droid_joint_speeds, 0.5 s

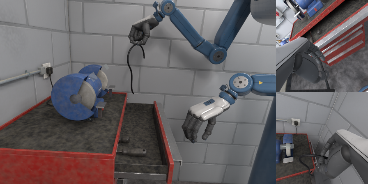R joints 9 14 -5 121 -3 -89 48, 699 -292 1292, 22 18 -96, 81 -59 7, 0, tips 24 52 155, 26 77 157, 9 64 89, -14 61 79, -31 59 72. L joints -24 14 -29 108 -25 -51 43, 397 102 932, 0 0 -100, -100 -1 0, 40, tips 21 -36 177, 30 -97 178, 6 -97 178, -18 -98 173, -39 -101 155. Torso joints 817. Camera 684 769 1315, -1 -96 -28, -100 0 6

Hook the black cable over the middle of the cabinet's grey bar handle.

[0.32, -0.04, 0.07, -0.40, -0.27, -0.15, 0.36, 1.00, 0.000, 0.000, 0.000, 0.000, 0.000, 0.000, 0.000, 0.000, 0.000, 0.000, 0.000, 0.000, 0.000, 0.000, 0.000, 0.00, 0.00, 0.00, 0.00, 0.00, 0.00, 0.00, 0.71, 0.000, 0.000, 0.000, 0.000, 0.000, 0.000, 0.000, 0.000, 0.000, 0.000, 0.000, 0.000, 0.000, 0.000, 0.000, -0.001]
